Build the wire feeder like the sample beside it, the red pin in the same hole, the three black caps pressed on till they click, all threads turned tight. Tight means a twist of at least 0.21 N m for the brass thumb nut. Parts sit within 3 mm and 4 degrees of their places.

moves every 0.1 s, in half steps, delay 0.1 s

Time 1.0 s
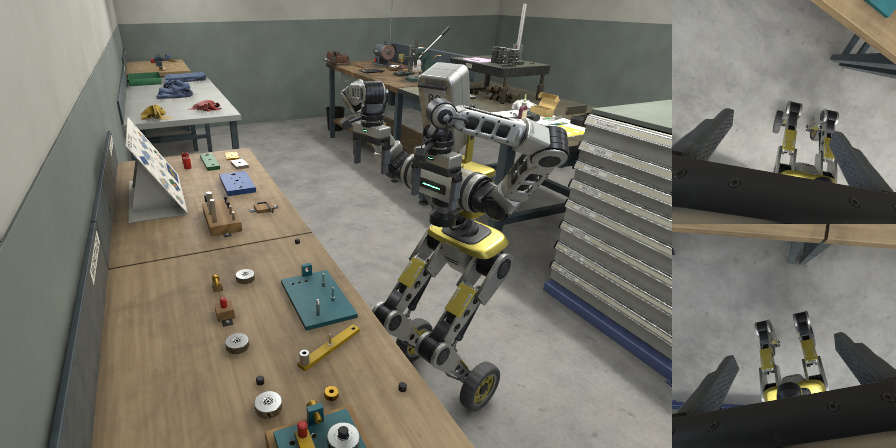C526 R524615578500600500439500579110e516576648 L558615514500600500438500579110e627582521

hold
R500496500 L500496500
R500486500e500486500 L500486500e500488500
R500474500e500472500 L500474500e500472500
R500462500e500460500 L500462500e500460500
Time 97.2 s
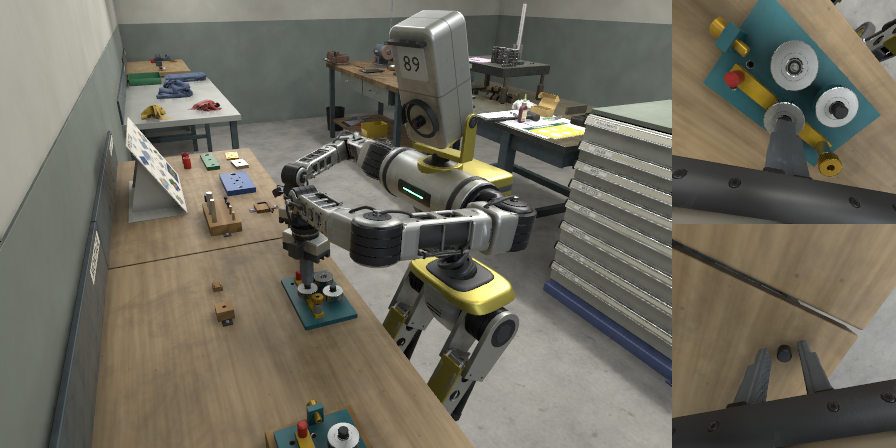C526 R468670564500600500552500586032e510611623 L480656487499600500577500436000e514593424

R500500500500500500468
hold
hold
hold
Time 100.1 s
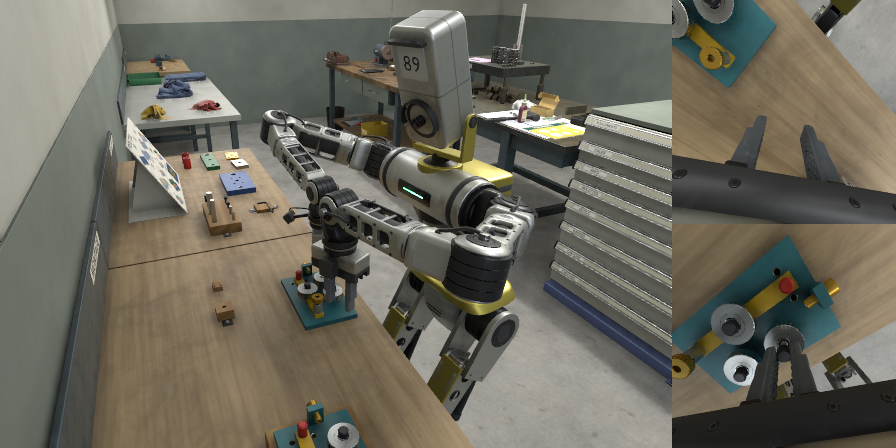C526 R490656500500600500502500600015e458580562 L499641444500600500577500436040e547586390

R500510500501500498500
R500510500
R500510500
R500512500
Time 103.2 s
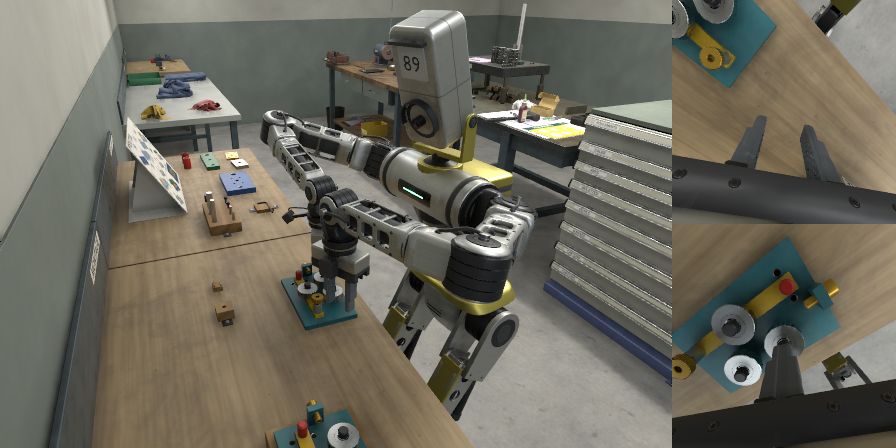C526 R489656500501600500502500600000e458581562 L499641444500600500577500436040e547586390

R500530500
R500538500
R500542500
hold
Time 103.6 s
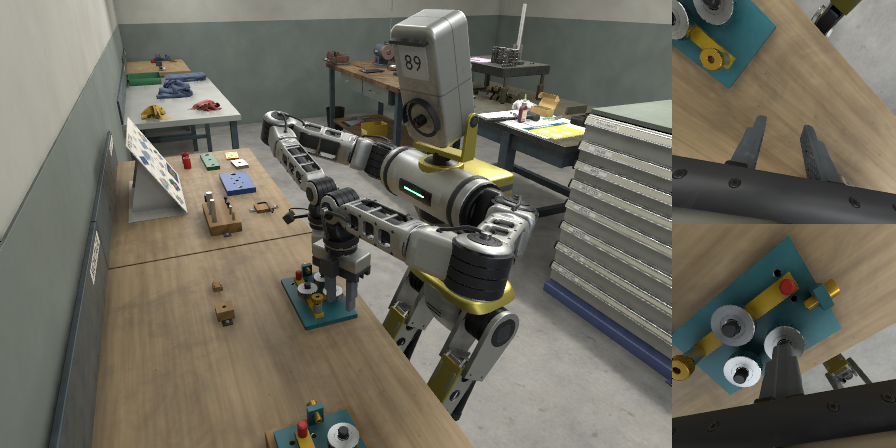C526 R489656500499600499502501600000e458581562 L500641444500600500577500436040e547586390

hold
R500528500
R500508500
R500500500501500498500
hold
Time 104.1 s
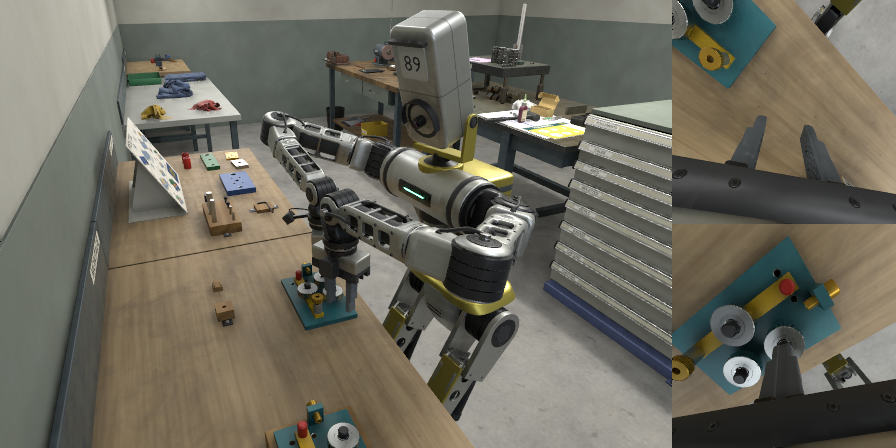C526 R489656500500600500502500600000e458581562 L499641444500600500577500436040e547586390

R500500500
hold
hold
R496496507
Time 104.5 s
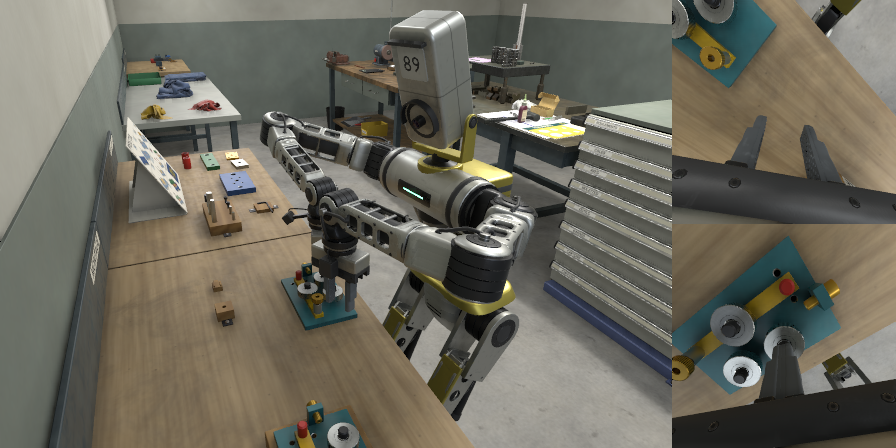C526 R489656500500600500502500600000e458581562 L499641444500600500577500436040e547586390

R486488516
R474478533e515488556
R459466552500500500540
R448458565
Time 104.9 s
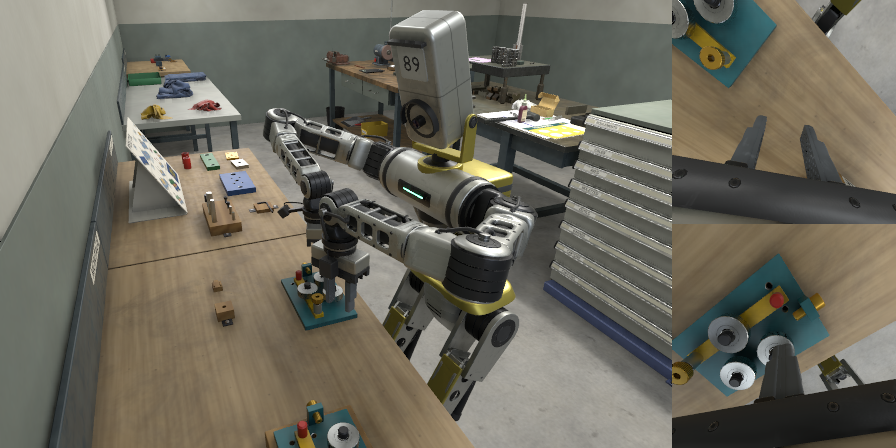C526 R485653505500600500502500600000e459580568 L499641444500600500577500436040e547586390

R443456574
R443454574
R443454574
R444454572
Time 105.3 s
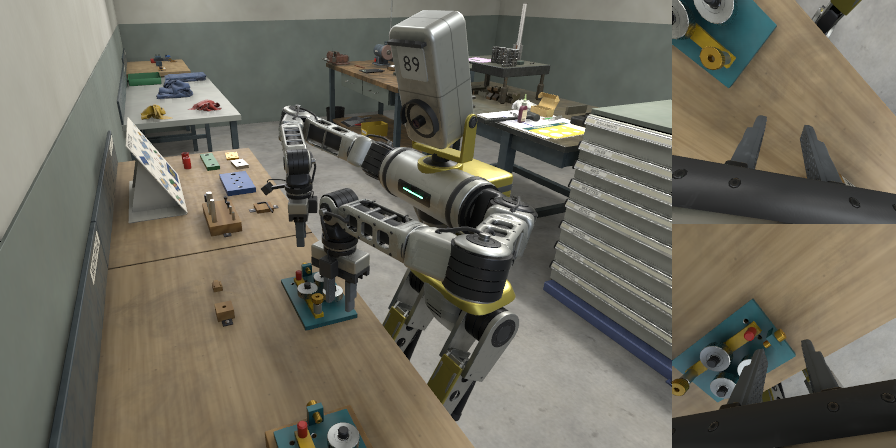C526 R472642522501600500502500600040e470584594 L499641444500600500577500436040e547586390

R445456570
R453464558
R468476540
R482488521
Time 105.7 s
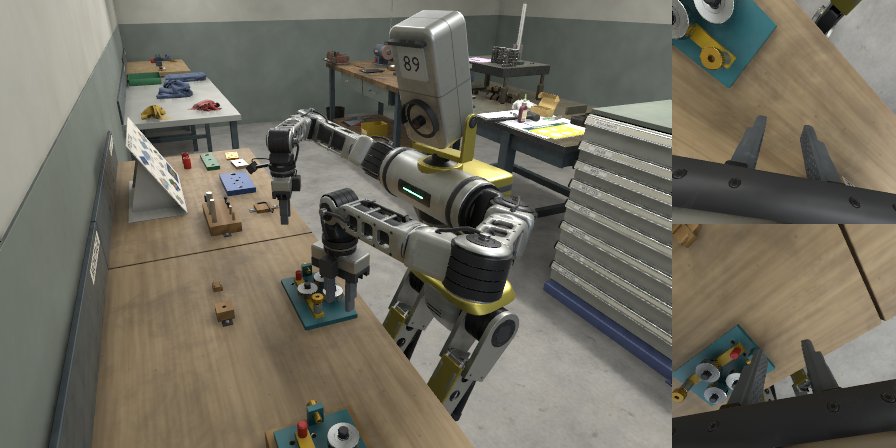C526 R462634534501600500502500600040e478589604 L499641444500600500577500436040e547586390

hold
hold
R501500498499500502460
R508504488
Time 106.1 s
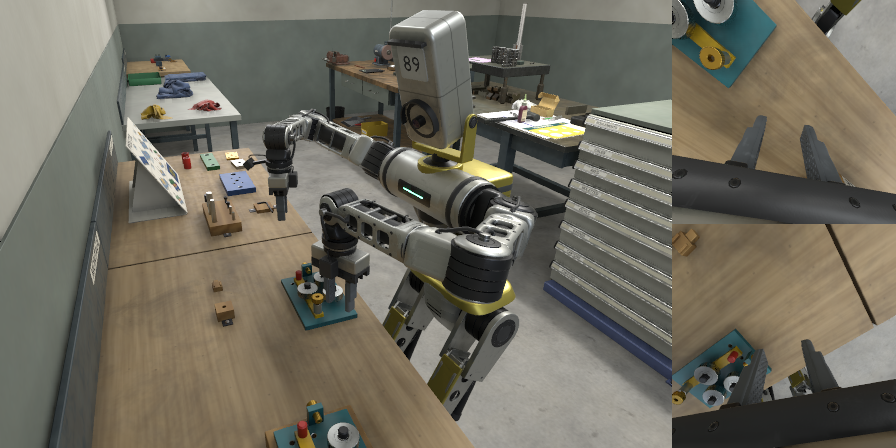C526 R462634535500600500502500600038e478589604 L499641444500600500577500436040e547586390

R519508475500500500500e488484485
R537518453e475472468
R552524435e464464450
R559528425
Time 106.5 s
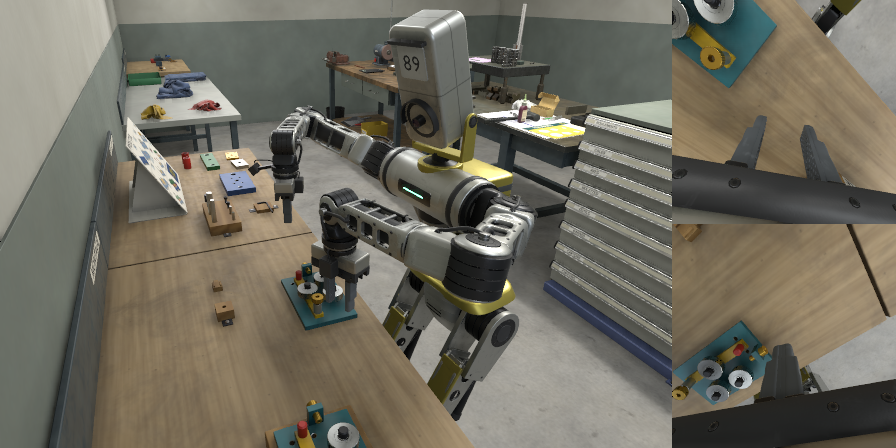C526 R467636528500600500502500600000e475586601 L499641444500600500577500436040e547586390

R560530421
R561530419
R562530422
R558532429e467476398
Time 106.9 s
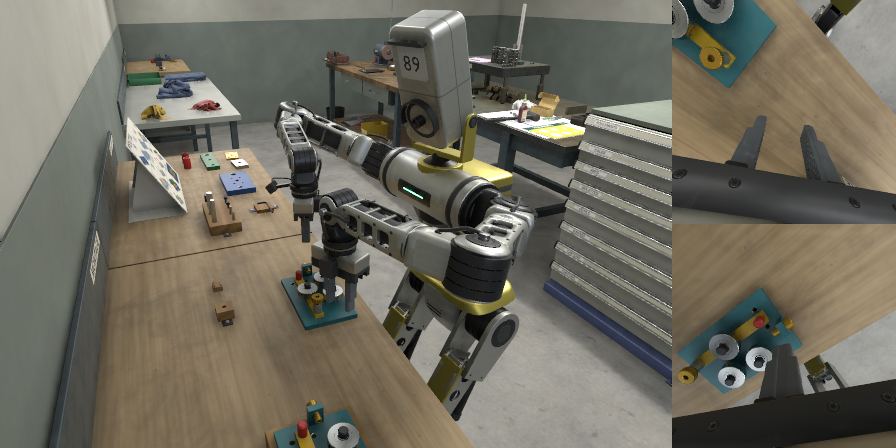C526 R480643512500600501502499600000e466579584 L499641444500600500577500436040e547586390

R548534438
R531538458
R517542476
R505538491
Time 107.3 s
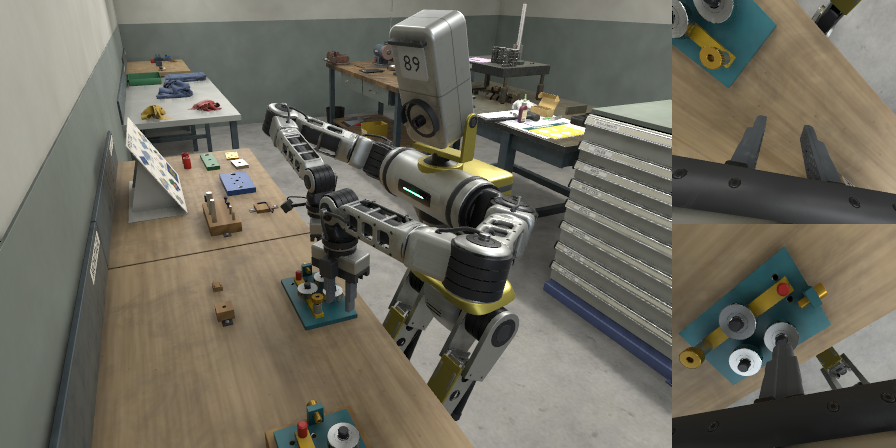C526 R489651500500600500502500600000e459577563 L499641444500600500577500436040e547586390

R501532496
R500526500
R500524500
R500526500
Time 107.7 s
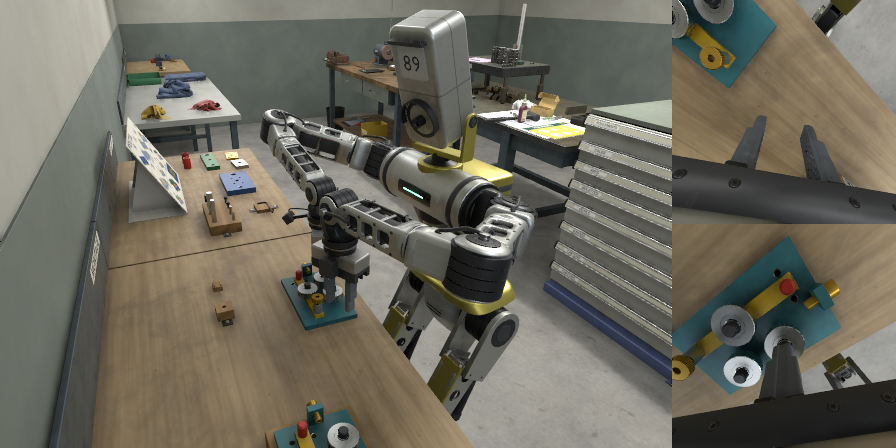C526 R489656500500600500502500600000e458580561 L499641444500600500577500436040e547586390

R500538500
R500544500
R499548502
hold
R496502499500500500510
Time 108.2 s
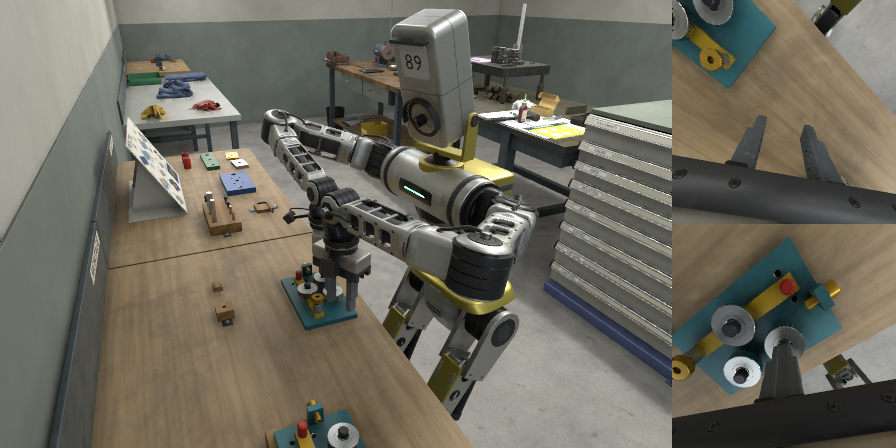C526 R489656500499600499502501600000e458580561 L500641444500600500577500436040e547586390

R496502499501500498505
L498498499
hold
hold
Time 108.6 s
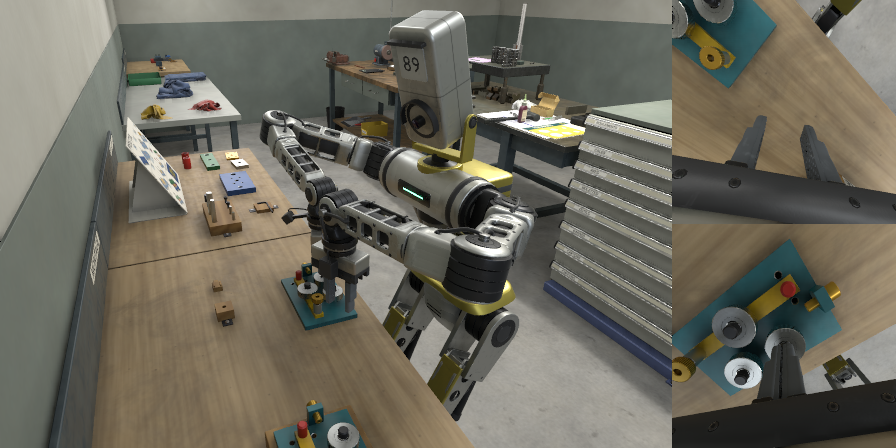C526 R489656500499600500502500600000e458581561 L499641444500600500577500436040e547586390

R500500500
hold
R500496500
R500486500
R500470500499500502540
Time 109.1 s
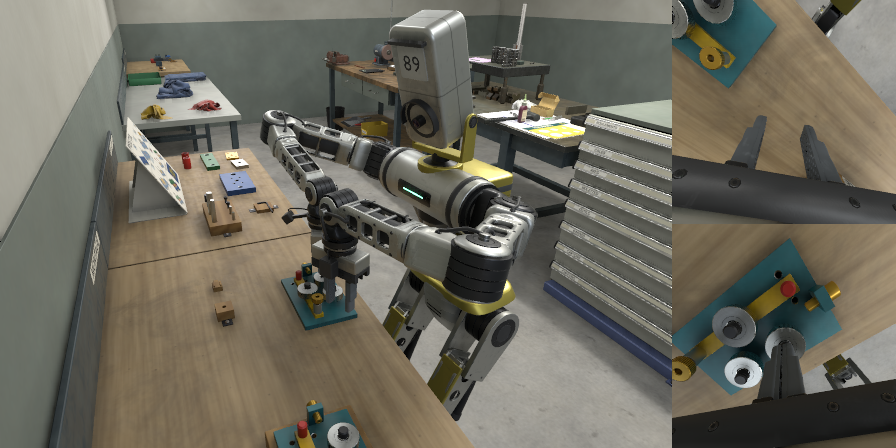C526 R489656500500600500502500600000e458580562 L499641444500600500577500436040e547586390

R497454501
R493446508
R478452526
R462462549e522496577
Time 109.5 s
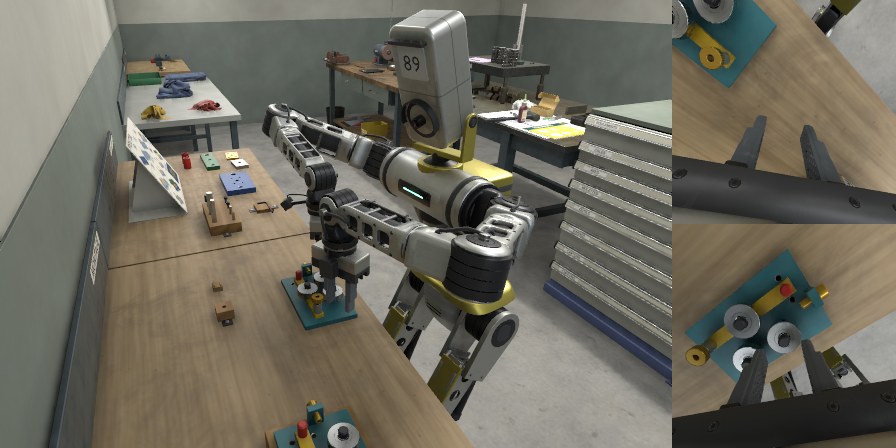C526 R488646501499600499502501600040e460577565 L499641444500600500577500436040e547586390

R450470567e530510599
R442472577e538524606
R441474579e542532599
R446478572e543530580
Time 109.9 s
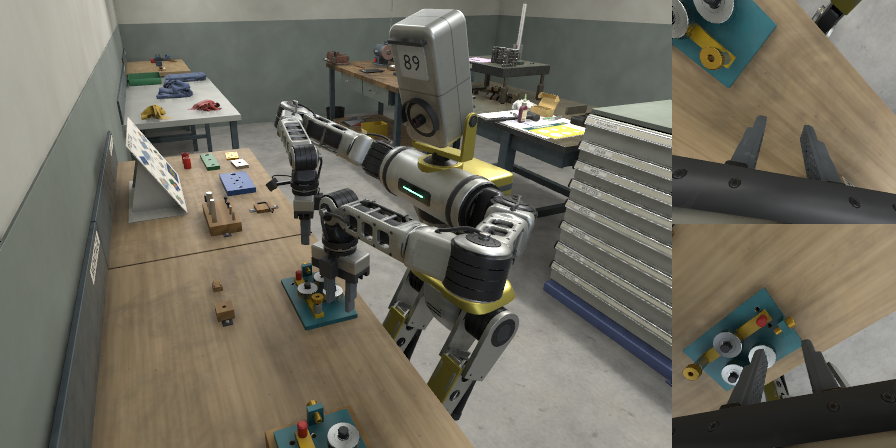C526 R477639515499600499502501600040e466579584 L499641444500600500577500436040e547586390

R461484552
R474490533
R487494514
hold
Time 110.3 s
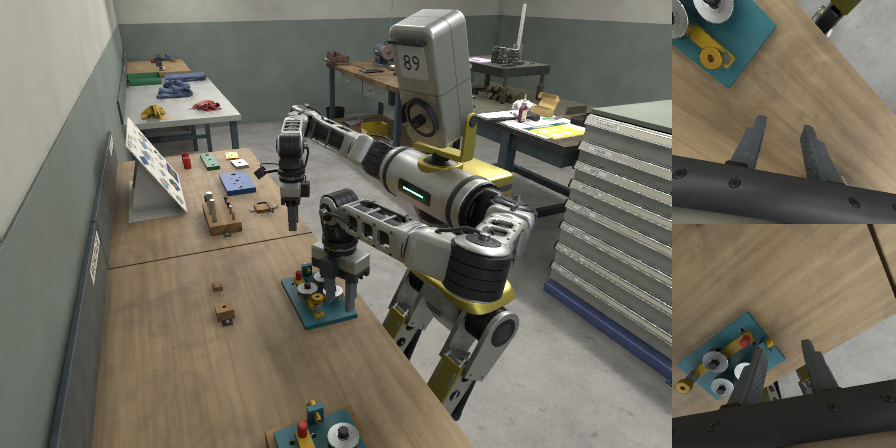C526 R469636525499600499502501600040e473584598 L499641444500600500577500436040e547586390

hold
hold
hold
hold
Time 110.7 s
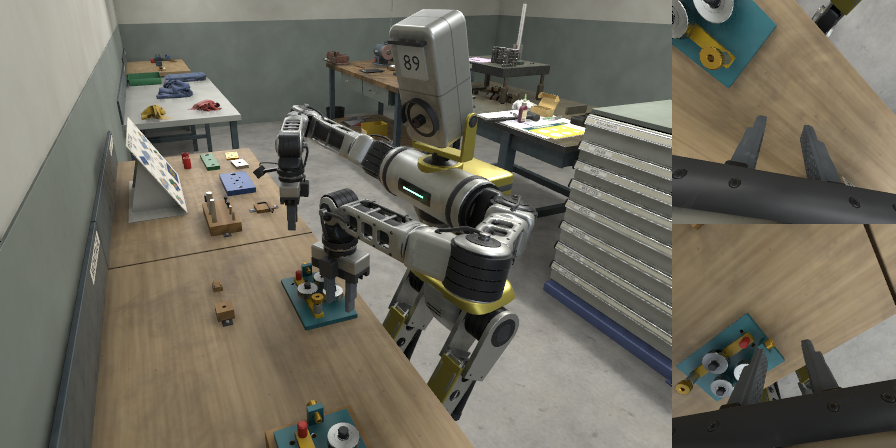C526 R469636525499600500502500600040e473584598 L499641444500600500577500436040e547586390

hold
hold
hold
hold
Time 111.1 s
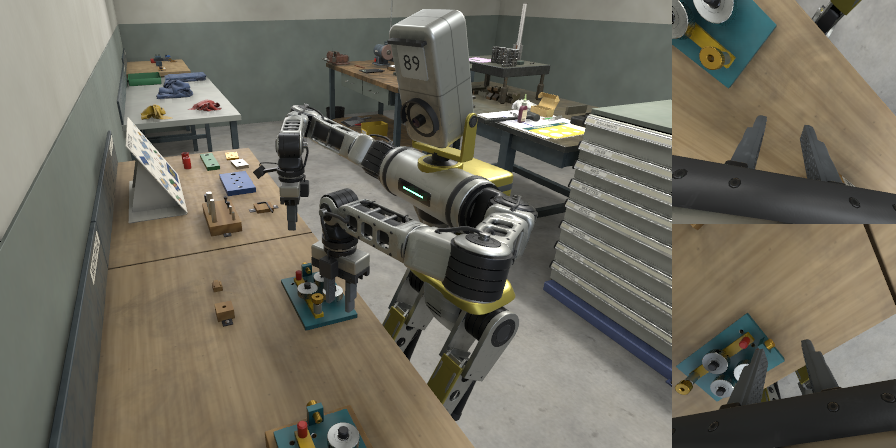C526 R469636525499600500502500600040e473584598 L499641444500600500577500436040e547586390

hold
hold
hold
hold
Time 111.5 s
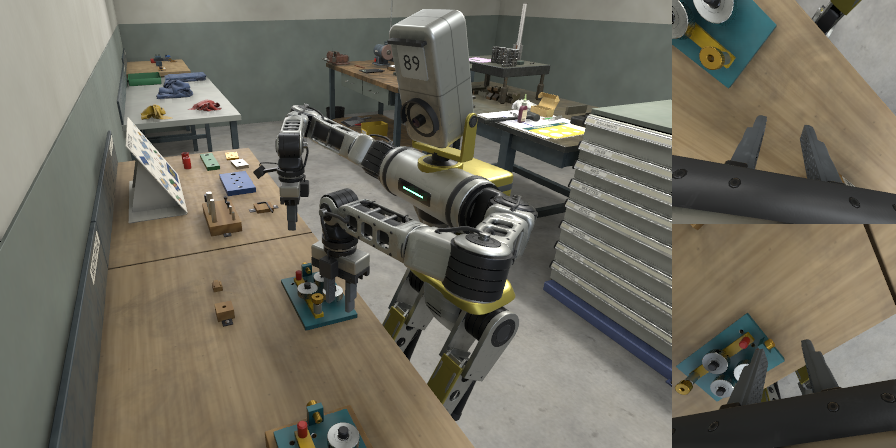C526 R469636525499600500502500600040e473584598 L499641444500600500577500436040e547586390

done
